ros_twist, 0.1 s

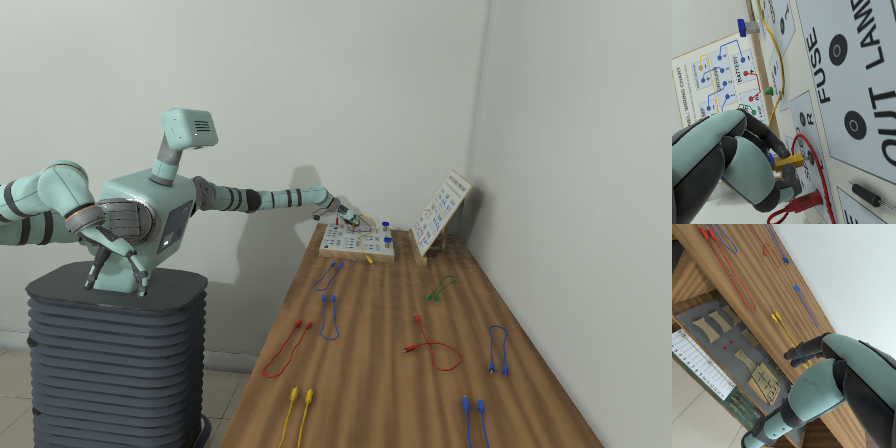R 244 -551 192, -1 -15 -99, 100 -1 -1, 81, tips 13 -10 103, 18 89 104, 3 90 105. L 650 677 52, 46 58 -67, -81 59 -5, 1, tips 13 -28 91, 15 -46 93, 5 -38 52. Base. Camera 671 -1384 543, -5 97 -23, 100 7 7

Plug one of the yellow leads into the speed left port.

right_twist: {linear: {x: 0.000, y: 0.000, z: 0.000}, angular: {x: 0.00, y: 0.00, z: 0.00}}
right_gripper: {position: 0.081}
right_thumb: {thumb_x: 0.000, thumb_y: 0.000, thumb_z: 0.000}
right_index: {index_x: 0.000, index_y: 0.000, index_z: 0.000}
right_middle: {middle_x: 0.000, middle_y: 0.000, middle_z: 0.000}
left_twist: {linear: {x: -0.001, y: 0.002, z: -0.012}, angular: {x: 0.00, y: 0.00, z: 0.00}}
left_gripper: {position: 0.000}
left_thumb: {thumb_x: 0.000, thumb_y: 0.000, thumb_z: 0.000}
left_index: {index_x: 0.000, index_y: 0.000, index_z: 0.000}
left_middle: {middle_x: 0.000, middle_y: 0.000, middle_z: 0.000}
cmd_vel: {linear: {x: 0.000, y: 0.000}, angular: {z: 0.00}}
